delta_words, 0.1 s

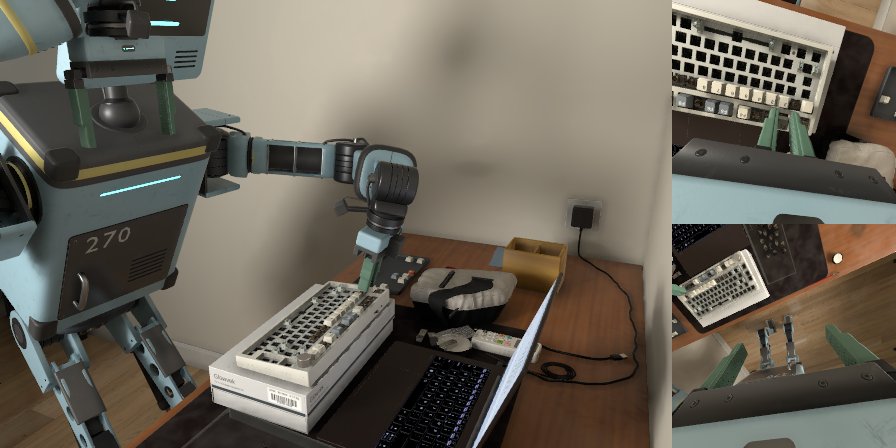R -281 103 737, 1 100 0, -61 0 -79, 110. L 49 433 960, -23 96 12, 46 0 89, 16. Base. Camera 1319, -1 31 95, 100 2 0

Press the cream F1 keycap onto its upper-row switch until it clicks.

R right 0 L down 1 tipaway 0 close 2 B500500500
